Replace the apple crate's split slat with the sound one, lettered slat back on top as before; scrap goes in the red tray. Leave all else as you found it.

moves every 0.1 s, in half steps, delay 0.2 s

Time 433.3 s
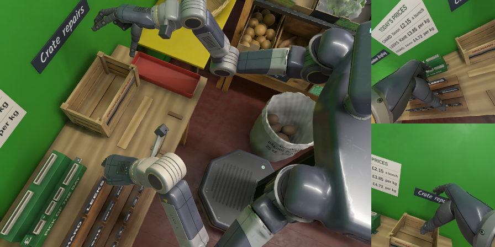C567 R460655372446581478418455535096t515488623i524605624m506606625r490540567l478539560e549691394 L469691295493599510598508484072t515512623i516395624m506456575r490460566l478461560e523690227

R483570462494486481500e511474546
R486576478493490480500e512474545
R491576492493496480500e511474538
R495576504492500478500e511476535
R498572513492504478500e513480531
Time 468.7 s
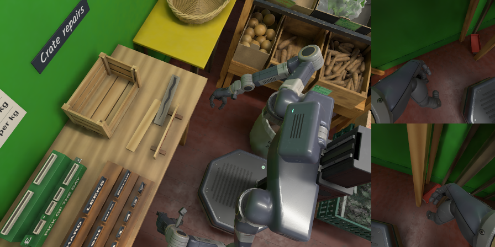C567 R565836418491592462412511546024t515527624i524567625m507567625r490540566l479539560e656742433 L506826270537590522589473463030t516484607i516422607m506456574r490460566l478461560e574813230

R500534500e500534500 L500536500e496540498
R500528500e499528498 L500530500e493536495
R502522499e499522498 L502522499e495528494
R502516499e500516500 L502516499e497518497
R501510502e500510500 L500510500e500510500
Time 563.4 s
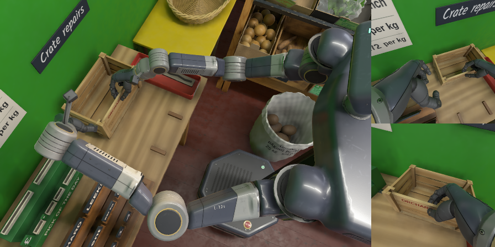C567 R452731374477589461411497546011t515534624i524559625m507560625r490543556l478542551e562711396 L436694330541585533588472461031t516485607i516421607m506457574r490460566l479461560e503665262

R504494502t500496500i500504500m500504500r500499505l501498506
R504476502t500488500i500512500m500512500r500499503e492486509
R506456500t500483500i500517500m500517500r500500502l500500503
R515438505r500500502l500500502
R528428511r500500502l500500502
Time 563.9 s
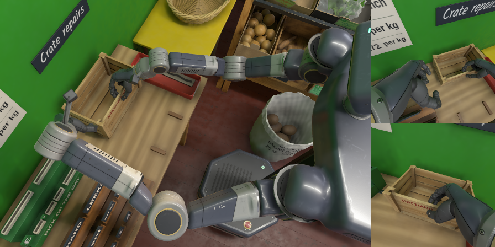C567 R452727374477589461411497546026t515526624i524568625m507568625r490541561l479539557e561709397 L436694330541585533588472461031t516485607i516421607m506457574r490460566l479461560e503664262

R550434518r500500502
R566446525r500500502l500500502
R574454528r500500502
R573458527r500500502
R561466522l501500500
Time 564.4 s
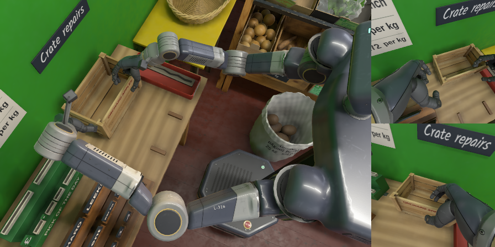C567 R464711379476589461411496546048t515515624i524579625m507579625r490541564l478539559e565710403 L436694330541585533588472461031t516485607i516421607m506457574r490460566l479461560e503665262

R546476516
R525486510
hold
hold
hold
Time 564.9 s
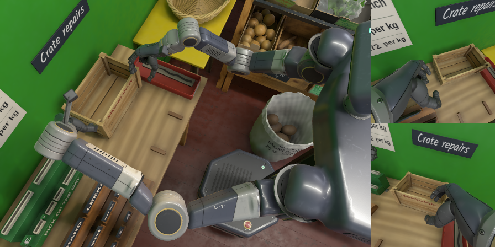C567 R476704383476589461411496546048t515515624i524579625m507579625r490541566l479539560e569712406 L437694330541585533588472461031t516485607i516421607m506457574r490460566l479461560e502665262

hold
hold
hold
hold
hold
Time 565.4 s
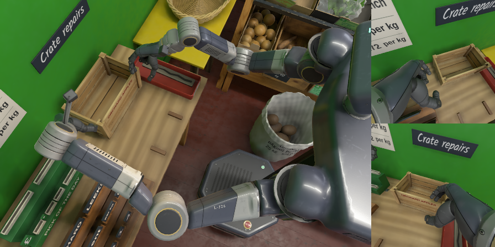C567 R475704383477589461411497546048t515515624i524579625m507579625r490541566l479539560e569712406 L437694330541585533588472461031t516485607i516421607m506457574r490460566l479461560e503665262

hold
hold
hold
hold
hold
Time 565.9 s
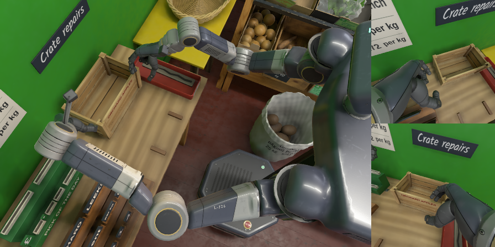C567 R475704383477589461411497546048t515515624i524579625m507579625r490541566l479539560e568712406 L436694330541585533588472461031t516485607i516421607m506457574r490460566l479461560e503665262

done
